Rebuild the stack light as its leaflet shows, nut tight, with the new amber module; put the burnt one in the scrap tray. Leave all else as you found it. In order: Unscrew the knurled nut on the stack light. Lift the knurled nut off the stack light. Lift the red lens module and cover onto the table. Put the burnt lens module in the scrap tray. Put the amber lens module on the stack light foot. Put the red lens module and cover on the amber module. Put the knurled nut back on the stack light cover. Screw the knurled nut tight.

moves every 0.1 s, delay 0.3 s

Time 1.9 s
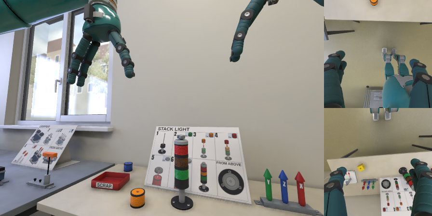C495 R548469296500600500407500537126t500425646i512574647m488574647e600444256 L465474321501600499593499463126t500575645i512426647m488426647e400450310 E521496

hold
hold
R497502503500509500500t500502500i500498500m500498500e499491496 L496505508500491500500t500497500i500503500m500503500e495496495
R494505506500519500500t500511500i500489500m500489500e497482493 L492511518500482500500t500489500i500511500m500511500e490493490
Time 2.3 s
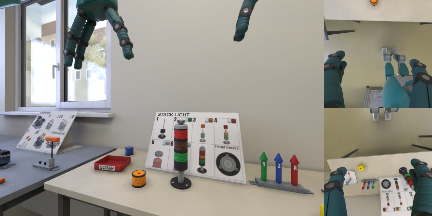C499 R548467296500600500407500537126t500425646i512574647m488574647e600442255 L465472321501600499593499463126t500575645i512426647m488426647e400449309 E521500

R490507509500529500500t500512500i500488500m500488500e493475491 L487517527500472500500t500488500i500512500m500512500e488496490
R488510512500537500500t500510499i500489499m500489499e490478495 L484522534500464500500t500490500i500511500m500511500e489503493
R486511514501543500500t500507499i500490499m500490499e488488502 L481526540501459500500t500493500i500511500m500511500
R485513515500546500500t500506500i500489500m500489500e487495507 L480528543501457500500t500494500i500511500m500511500
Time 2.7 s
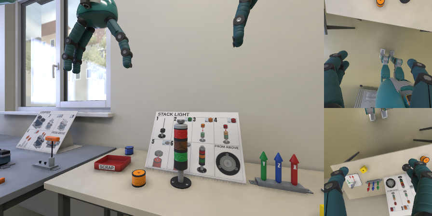C499 R545469298500600499420501560112t500435646i512564647m488564647e598436253 L462477328500600499599499487113t500565646i512436647m488436647e396447307 E521500

R485513516500548500500t500506500i500488500m500488500e485495508 L481527541501458500500t500495500i500511500m500511500
R485512515501547500500t500506500i500488500m500488500e485495508 L483523537501462500500t500494500i500511500m500511500
R485513514501547500500t500508500i500488500m500488500e485496508 L486519529501469500500t500493500i500511500m500511500
R485512515501547501500t500508500i500488500m500488500e484496508 L490514521501477500500t500492500i500504500m500504500
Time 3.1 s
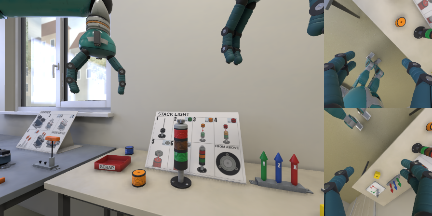C499 R539475305501600499476501597090t500443646i512551647m488551647e592431255 L454489346500600499587500549091t500557646i512449647m488449647e394451306 E521500

R485513515500548501500t500509500i500488500m500488500e483498509 L495508511501488501500t500491500i500504500m500504500
R485513515500548500500t500509500i500495500m500495500e482497508 L499502504t500491500
R484512515501547500500t500509500i500495500m500495500e481496508 L500499500500500500500t500499500i500504500m500504500
R485513515501547500500t500510500e481498508 L500499499t500488498i500514498m500514498
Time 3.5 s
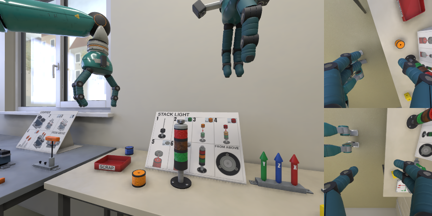C499 R533481312500600499546501589066t500453646i512536647m488536647e585430259 L449495355500600500565500576074t500548646i512458647m488458647e395453307 E521500

R485513515500548500500t500503500i500497500m500497500e480499508 Lt500497500i500500499m500500499
R485513515500548500500t500514498i500488498m500488498e479500508 Lt500499500i500497500m500497500
R484512515501548500500t500505500i500499500m500499500e478499507
R485513514501547500500t500512498i500493499m500493499e479501507 Lt500501500
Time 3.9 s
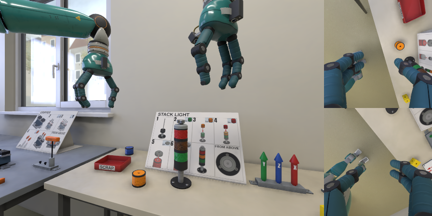C499 R526487318500600499593500536052t500463646i512532647m488532647e576430263 L449495355500600500565500576055t500539645i512466646m488466646e395453307 E521500

R486511514501544501500t500498501i500505501m500505501e481501506
R487511513500540501500e480502506 Li500499500m500499500
R489509510500532500500
R492506507500524500500
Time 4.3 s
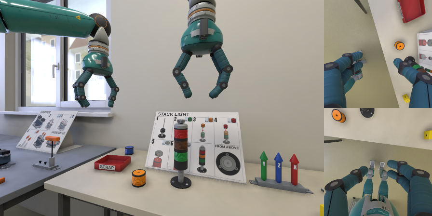C499 R520492325500600500594500467036t500473645i512526646m488526646e566430267 L449495355500600500565500576063t500541646i512461647m488461647e395453307 E521500

R496503504501513500500
hold
R501500500500500500500
hold
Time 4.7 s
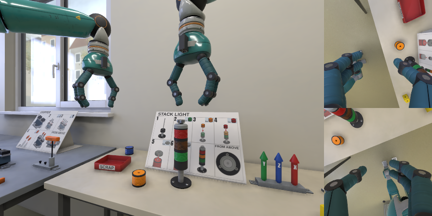C499 R516495328500600500576500435045t500468646i512531647m488531647e561431268 L449495355500600500565500576064t500541646i512460646m488460646e395453307 E521500

R500500500
B501500500
B507502501
B520505501
L500502503 B534509502
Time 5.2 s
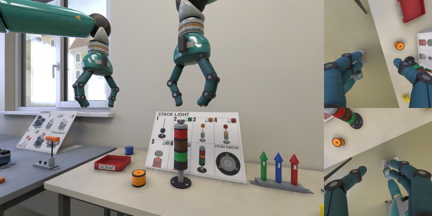C499 R516495328500600500576500435045t500468646i512531647m488531647e561431269 L449495355500600500565500576064t500541646i512460646m488460646e395453307 E521500

B546512503
B553514504
B557514504
B557514504
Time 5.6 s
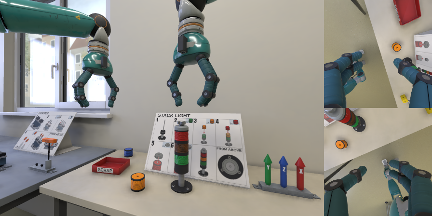C499 R516495328500600500576500435045t500468646i512531647m488531647e561431272 L449495355500600500565500576064t500541646i512460646m488460646e395453311 E521500

B552513504
B544512504
B533509503
B520505501
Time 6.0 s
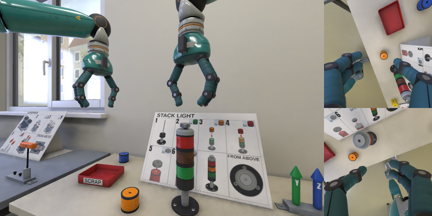C499 R516495328500600500576500435045t500468646i512531647m488531647e561431271 L449495355500600500565500576064t500541646i512460646m488460646e395453310 E521500

hold
hold
hold
hold
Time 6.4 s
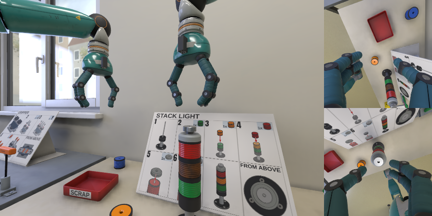C499 R516495328500600499576500435045t500468646i512531647m488531647e561431268 L449496355500600499565501576064t500541646i512460646m488460646e395453306 E521500

hold
hold
hold
hold
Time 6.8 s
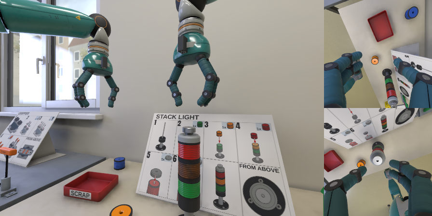C499 R516495328500600500576500435045t500468646i512531647m488531647e561431269 L449495355500600500565500576064t500541646i512460646m488460646e395453307 E521500

hold
hold
E499504
E495523
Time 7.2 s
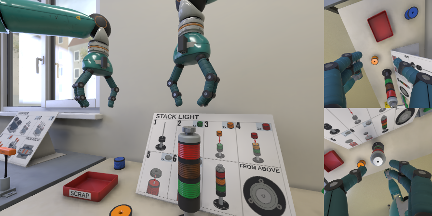C499 R516495328500600500576500435045t500468646i512531647m488531647e561431269 L449495355500600500565500576064t500541646i512460646m488460646e395453307 E521500

E490550
E486570
E487569
E491547
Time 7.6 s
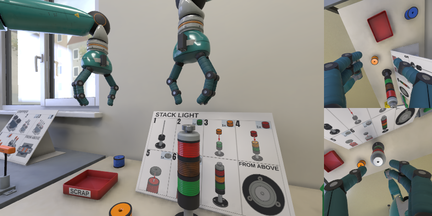C502 R515494328500600500577500436045t500468646i512531647m488531647e560430269 L448494355500600500564500577064t500541646i512460646m488460646e394452306 E520503

hold
hold
hold
hold
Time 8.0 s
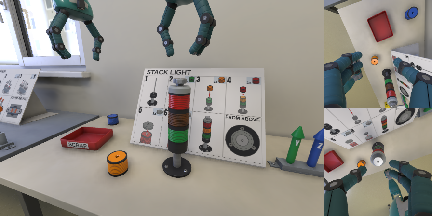C517 R510488329500600500580500440045t500468646i512531647m488531647e558423272 L441488352500600500560500580064t500541646i512460646m488460646e390445300 E517518

hold
hold
R498510499t500501500i500499500m500499500
R497521498t500505500i500496500m500496500e500503501
R497527498t500504499i500497499m500497499e497502501
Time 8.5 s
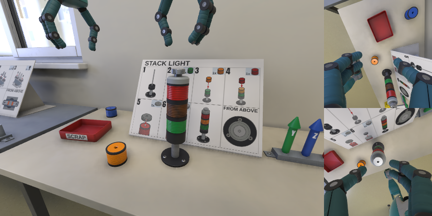C518 R510487329500600500580500440045t500468646i512531647m488531647e558423272 L441488352500600500560500580064t500541646i512460646m488460646e390445300 E517519

R497525499t500512497i500491498m500491498e496501500
R498523499t500504499i500497499m500497499e494502502
R499520500t500510498i500493499m500493499e496503502
R500512500t500496501i500502501m500502501
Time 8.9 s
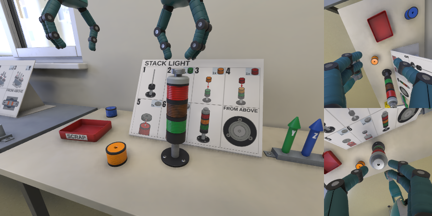C518 R509497328500600500580500440035t500474645i512526646m488526646e557424273 L441488352500600500560500580064t500541646i512460646m488460646e390445300 E517519

hold
R501500500
Rt500503501i500497501m500497501
Rt500503500
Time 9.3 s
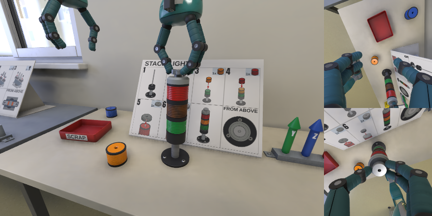C518 R508503328500600500580500440031t500476645i512524646m488524646e556425273 L441488352500600500560500580064t500541646i512460646m488460646e390445300 E517519

Rt500504500i500495500m500495500
Rt500504501i500494500m500494500
Ri500494500m500494500
Rt500505500i500494500m500499500
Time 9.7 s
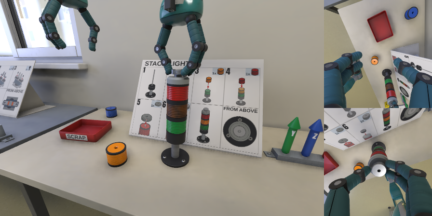C518 R508503328500600500580500440027t500477645i512522647m488522647e556425273 L441488352500600500560500580064t500541646i512460646m488460646e390445300 E517519

Rt500505498i500496498m500495498
Rt500515493i500489495m500488495
Rt500522490i500483493m500481493
Rt500517493i500486495m500485495
Ri500487495
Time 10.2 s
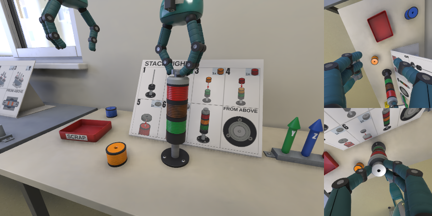C518 R508503328500600500580500440021t500481645i512518647m488519647e556425273 L441488352500600500560500580064t500541646i512460646m488460646e390445300 E517519

hold
Rt500517493i500486495
hold
Rt500518492m500484494
R500500500500498500500
R499500500500486500500
R499499500500472500500i500485494
R500499500500458500500
R500500499500447500500t500520491i500484494m500483494e509509503
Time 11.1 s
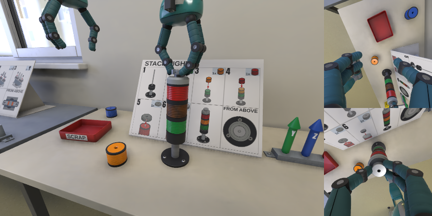C518 R508503328500600500582500443020t500481645i512518646m488519646e556426274 L441488352500600500560500580064t500541646i512460646m488460646e390445300 E517519

R500499499500442500500t500521490i500483493m500482493
R500499499500441500500e506508503
R501500500500441500500t500523488i500481492m500481492
R501500500501441500500
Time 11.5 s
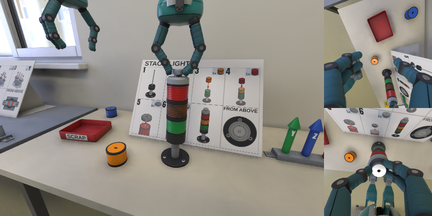C518 R508503328500600500600500508019t500481645i512518646m488519646e560430275 L441488352500600500560500580064t500541646i512460646m488460646e390445300 E517519

R501499500501441500500t500523489e507509503
R501499500500441500500i500482493
R501499501500441500500e504508503
R502499501500440500500
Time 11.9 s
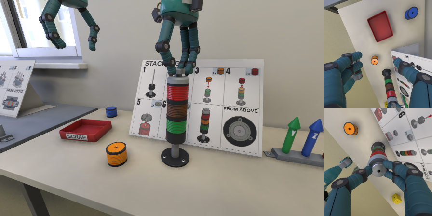C518 R508503327500600500556500583019t500481645i512517646m488518646e563434277 L441488352500600500560500580064t500541646i512460646m488460646e390445300 E517519

R501499501500441499500
R501499501500441499500e502508502
R501499502500441500500
R501499502500441500500e501506502
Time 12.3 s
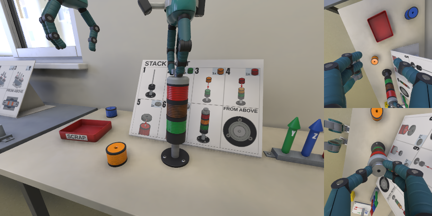C518 R509503327500600500470500595019t500481645i512517646m488518646e564439278 L441488352500600500560500580064t500541646i512460646m488460646e390445300 E517519

R501500502500441500500
R500499502501441500500
R500499502501441500500e500505502
R500500502500441500500
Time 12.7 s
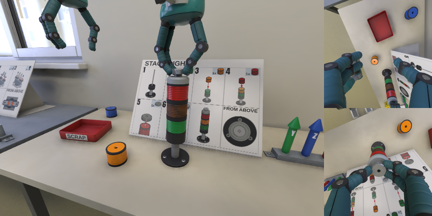C518 R509502328500600500407500537019t500481645i512517646m488518646e565442279 L441487352500600500560500580064t500541646i512460646m488460646e390445300 E517519

R499499502500440499500
R499499502500441499500e499504500
R499500501501441500500
R499500501501441500500
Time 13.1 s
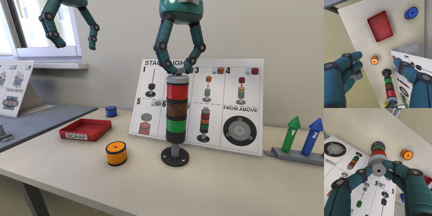C518 R509502328500600500413500451019t500482645i512518646m488518646e566445280 L441487352500600500560500580064t500541646i512460646m488460646e390445300 E517519

R499499501500441500500e499504501
R499500500500442500500
R499500500500451500500
R499499500500466500500t500518493i500486495m500485495
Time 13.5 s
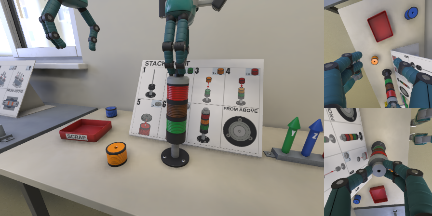C518 R509503328500600500484500401019t500482645i512518646m488518646e566448280 L441488352500600500560500580064t500541646i512460646m488460646e390445300 E517519

R500500500500494500500t500506498i500495499m500495499e499497500
R500500500501521500500t500499500i500501500m500501500
R501500500500542500500t500498500i500502500m500502500
R501500500500554500500t500497500i500503500m500503500
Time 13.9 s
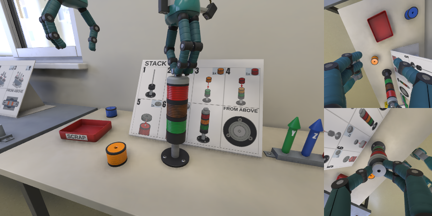C518 R509503328500600499543500410020t500481645i512518646m488519646e566449280 L441488352500600500560500580064t500541646i512460646m488460646e390445300 E517519

R501500500500558500500t500497500i500504500m500503500e501493498
R500500500500559500500t500496500i500506500m500504500
R500500499500559500500
R500500499500559500500t500498500m500502500e500493498
